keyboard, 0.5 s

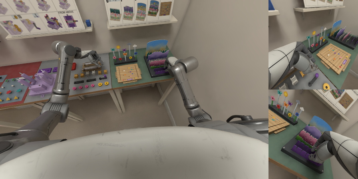R 252 537 508, -4 98 20, -19 -20 96, 4, tips 16 36 135, 17 65 135, 6 48 81, -11 44 71. L -250 481 495, 49 85 -20, -23 -9 -97, 3, tips 16 -36 135, 17 -64 135, 7 -47 81, -11 -44 72. Base. Camera 620, 0 86 50, 100 0 0

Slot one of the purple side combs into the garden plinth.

R> d1 f28 w4 x1
